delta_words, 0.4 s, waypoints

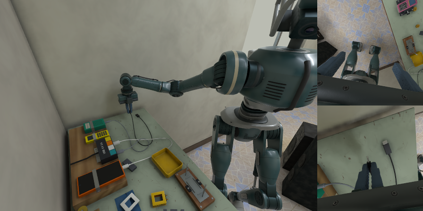R -182 495 767, 0 100 1, 90 -1 44, 7. L 456 156 265, 0 100 0, -99 0 16, 110. Base. Camera 1343, 0 51 86, 100 0 0

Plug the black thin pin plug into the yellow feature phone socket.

R left 16 up 15 near 67 ccw 39 close 7 L right 0 B500500500
